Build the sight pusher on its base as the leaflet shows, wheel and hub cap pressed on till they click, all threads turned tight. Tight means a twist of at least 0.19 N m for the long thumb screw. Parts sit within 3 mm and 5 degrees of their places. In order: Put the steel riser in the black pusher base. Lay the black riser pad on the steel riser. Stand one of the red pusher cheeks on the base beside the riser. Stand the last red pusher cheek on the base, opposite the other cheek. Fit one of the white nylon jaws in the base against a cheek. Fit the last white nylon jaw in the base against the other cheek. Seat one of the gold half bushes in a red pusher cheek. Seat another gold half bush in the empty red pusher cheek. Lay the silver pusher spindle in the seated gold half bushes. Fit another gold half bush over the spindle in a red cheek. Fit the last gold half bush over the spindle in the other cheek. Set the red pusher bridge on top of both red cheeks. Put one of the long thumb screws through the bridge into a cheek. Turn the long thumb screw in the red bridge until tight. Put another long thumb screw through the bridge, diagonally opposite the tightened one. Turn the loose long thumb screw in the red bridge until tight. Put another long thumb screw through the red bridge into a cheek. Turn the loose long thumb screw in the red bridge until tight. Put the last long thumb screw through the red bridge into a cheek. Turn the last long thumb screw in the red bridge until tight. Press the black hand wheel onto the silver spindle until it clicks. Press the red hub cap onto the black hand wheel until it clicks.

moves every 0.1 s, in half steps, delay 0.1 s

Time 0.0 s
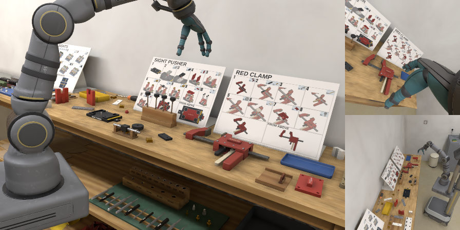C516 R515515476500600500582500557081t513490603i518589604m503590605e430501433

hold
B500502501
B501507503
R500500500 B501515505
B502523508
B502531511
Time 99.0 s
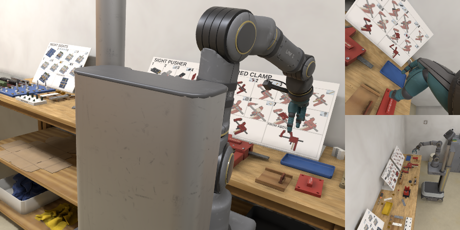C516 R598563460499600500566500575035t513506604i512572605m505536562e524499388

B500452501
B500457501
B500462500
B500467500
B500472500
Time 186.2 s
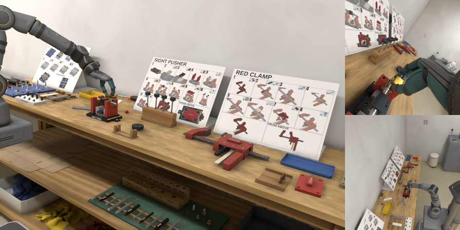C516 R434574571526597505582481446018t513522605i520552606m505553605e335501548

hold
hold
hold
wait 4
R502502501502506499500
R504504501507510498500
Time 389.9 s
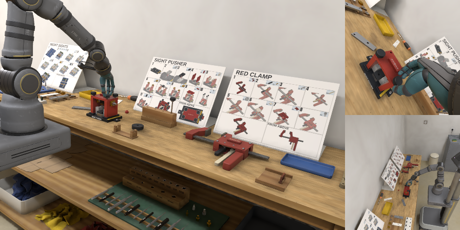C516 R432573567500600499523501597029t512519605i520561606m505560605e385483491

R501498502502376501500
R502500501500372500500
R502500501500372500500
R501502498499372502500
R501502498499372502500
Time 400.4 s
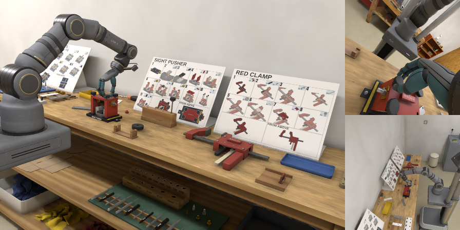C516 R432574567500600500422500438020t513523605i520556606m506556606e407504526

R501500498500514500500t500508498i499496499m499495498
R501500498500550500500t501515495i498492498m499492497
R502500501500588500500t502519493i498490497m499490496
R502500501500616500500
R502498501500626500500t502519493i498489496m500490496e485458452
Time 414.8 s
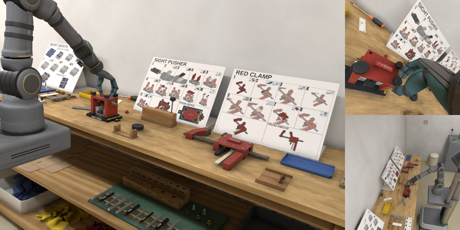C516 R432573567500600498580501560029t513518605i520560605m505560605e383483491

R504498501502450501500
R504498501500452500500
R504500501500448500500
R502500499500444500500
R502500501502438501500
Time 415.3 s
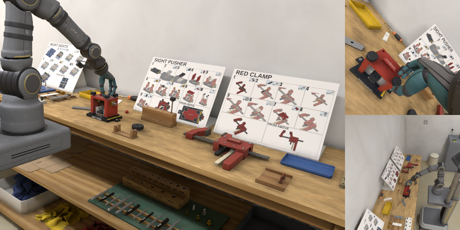C516 R432573567500600499549501587029t513518605i520560605m505560605e384483489

R501498502502436501500
R501498502502428501500
R501498502500406500500
R501498502500386500500
R502500501500372500500
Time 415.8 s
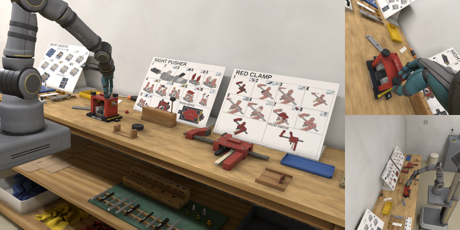C516 R432573567500600500498500600029t513518605i520560605m505560605e388484496

R502500501502370501500
R501502498500370500500
R501504498499380502500
R501508498498408501500
R502510501499440502500
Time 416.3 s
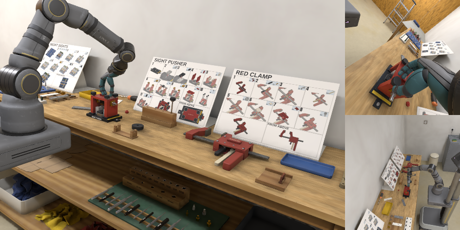C516 R432573567501600501416500555029t513518605i520560605m505560605e399492513

R500508500500472500500
R500504500
R501500498500498500500
hold
hold
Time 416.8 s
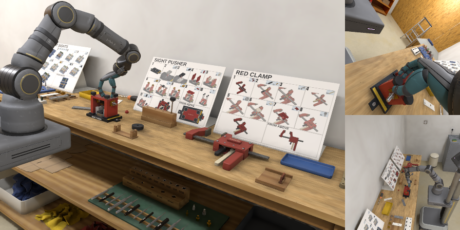C516 R432574567500600501405500530029t513518605i520560605m505560605e403496517

R500500500t500505500i500497500m500496500
Ri500496500m500495500
R500500500500502500500t500505500m500495500
R502500501500504500500t500505500i500496500m500495500
R502500501500506500500t500502500i500496500m500495500
R502500501500514500500i500501500m500499499
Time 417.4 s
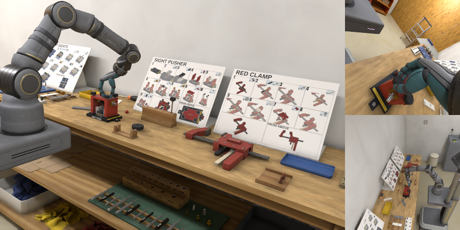C516 R432574567500600501405500531020t513523605i520556605m505555605e403496517

R500500500500550500500t501508498i499498499m500497498
R502500501500590500500t501515495i499494498m500494497
R501498498500618500500t502519494i498491498m499492497
R501498498500628500500t503518494
R498498499500630500500t503518494i499491497m499492497
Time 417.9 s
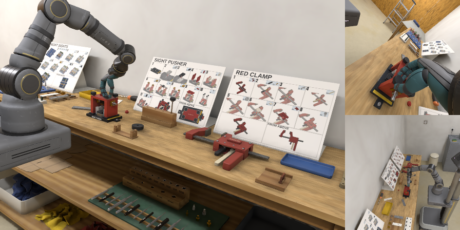C516 R432574567500600500428500569017t512525604i520555605m505553605e398491510

R500498500500628500500i499491497
R498498499500614500500
R498498499500600500500
R498498499500588500500
R499498502500574500500
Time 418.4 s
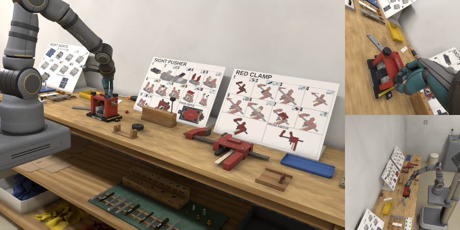C516 R432574567500600499512501599016t511525604i520554605m504552604e387484494

R499498502501560498500
R499498504501550498500
R499498504502546499500
R499498504502544501500t505518494
R499498504500550500500
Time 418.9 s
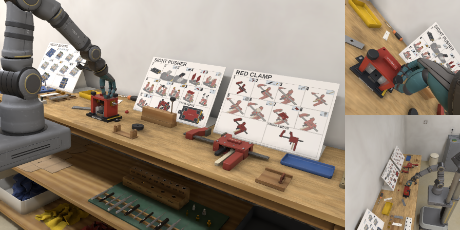C516 R432574567500600499556500583016t510525604i520555605m504552605e384483490

R499498504498562499500
R501498504499572498500
R501498504501582498500
R503498505501598498500
R503498505501614498500
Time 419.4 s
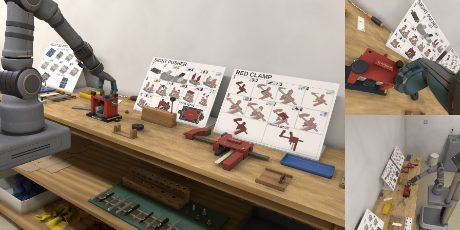C516 R432574567500600499588501547016t511525604i520555605m504552605e384483493

R503496505501626498500
R503498505501630498500t506519494m501494498
R503498505500630500500
R505498506498630499500
R505498506498630499500
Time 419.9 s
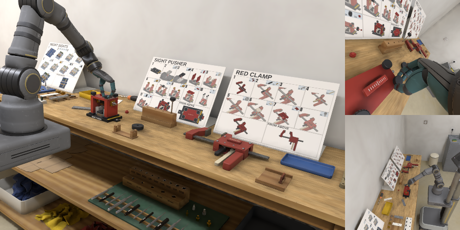C516 R432574567500600500590500457016t511525604i520554605m505552605e388488510

R505498504498630499500
R505498504500630500500
R506498502500620500500
R506498502500582500500t507518494i498490497m499492497
R506498500500540500500
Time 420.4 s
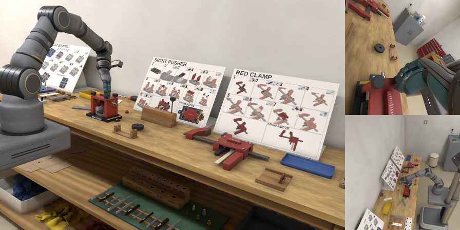C516 R431574567500600500515500401016t511525604i520555605m505553605e395500526

hold
R506498500
hold
hold
R506496500t505517494i499490497m500494497
R506492500500498500500t502508498i499495499m500497499
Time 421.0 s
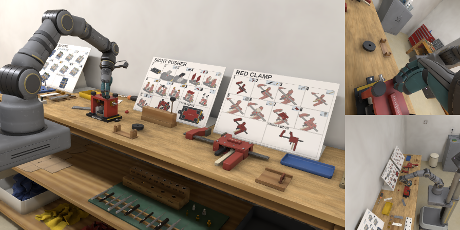C516 R431574567500600500497500400016t513525604i519555605m504552605e397501528

R506488500500488500500t500499500i500501500m500500501
R506488500500452500500m500501500
R506492500500412500500t500499500i500501500m500501500
R502496499500382500500t501498500i500502500m500501499
R502498499498372499500t500497500i500504500m500502499
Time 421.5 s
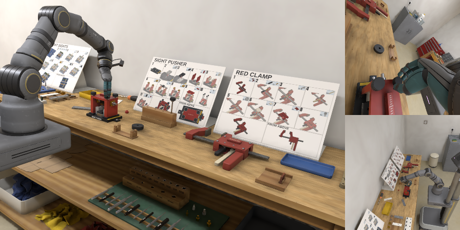C516 R432573567500600500530500405020t512523605i519557605m504555606e394499525

R500498500500370500500t500494500i500504500m501505499
R500498500500372500500t500496500i500501500
R500498500500372500500t500498500m501503500
R501498498501372498500
R502500499501372498500i501500500
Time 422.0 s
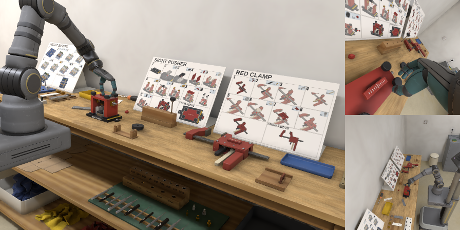C516 R432573567500600499599500483029t513518605i519560605m505560605e386486505

R500500500500374500500
R500498500500390500500
R500498500501406502500
R502498499501418502500
R504500499501428502500
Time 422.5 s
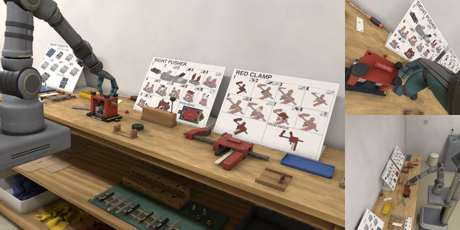C516 R432573567500600499582501557029t513518605i520560605m505560605e383483492

R504498501502440501500
R504500501501448498500
R504500501501450498500
R502500501500450500500
R502500501500444500500
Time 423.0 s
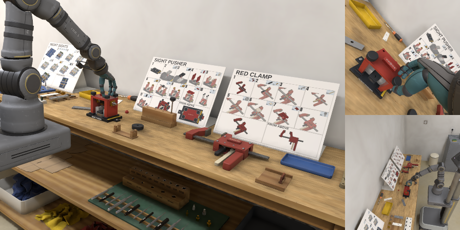C516 R432573567500600500547500589029t513518605i520560605m505560605e384483490

R500498500500432500500
R501498502502422501500
R501498502502410501500
R501498502502394501500
R501498502500380500500
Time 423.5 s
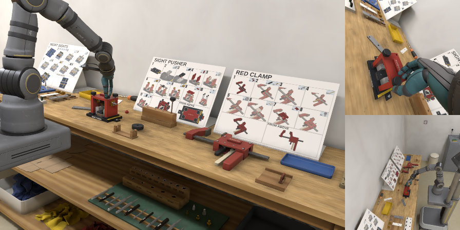C516 R432573567500600500496500600029t513518605i520560605m505560605e387484495

R502500501500372500500
R502502501500370500500
R502502499499370502500
R500502500499370502500
R501500498498372501500e535554571
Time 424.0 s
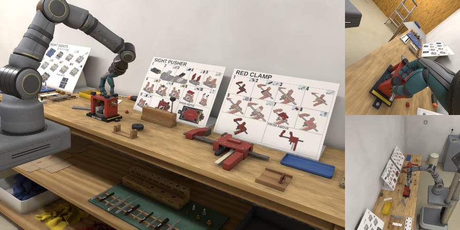C516 R432573568500600501415500552029t513518605i520560605m505560605e398492513

R501500498500372500500
R500500500500372500500
R500504500500384500500
R500510500498412499500
R499512498498444499500e504516514
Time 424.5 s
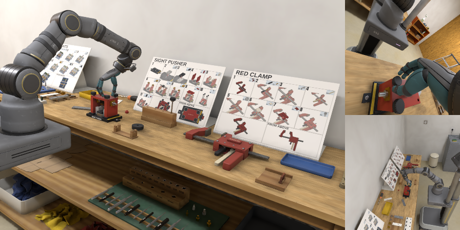C516 R432573567500600501408500460029t513518605i520560605m505560605e404502526

R501510498
R501504498
hold
R500498500500500500500
hold
Rt500506500i500495500m500495500
hold
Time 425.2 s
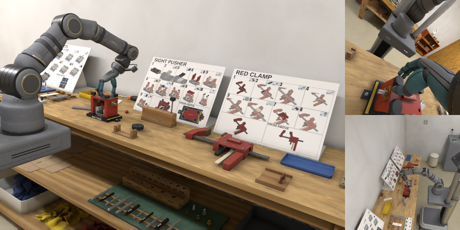C516 R432575567500600500417500445029t513518605i520560605m505560605e405505527

Rt500506500i500495500m500495500
Rt500505500i500495500m500495500
Rt500500499i500499500m500495500
Rt501511497i499495499m500496499
Rt502523492i498490497m500491496
Rt504532486i497485494m499487493
hold
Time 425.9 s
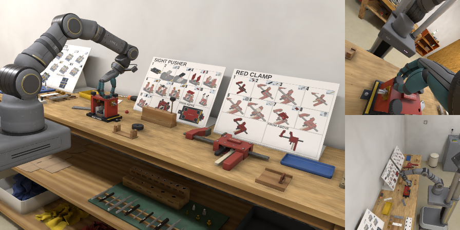C516 R432575567500600500417500445016t513525604i520554605m505554605e405505527

R501500498t504531486i497484494m499485493
hold
hold
hold
R501500498500542500500
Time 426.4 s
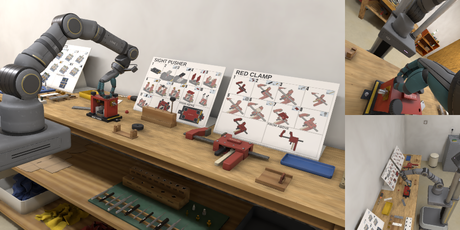C516 R432575567500600500417500445016t512525604i519554605m504553605e405505527

R500500500500584500500
R501500498500618500500
R500500500502624501500
R500500500502624501500
R500500500500624500500
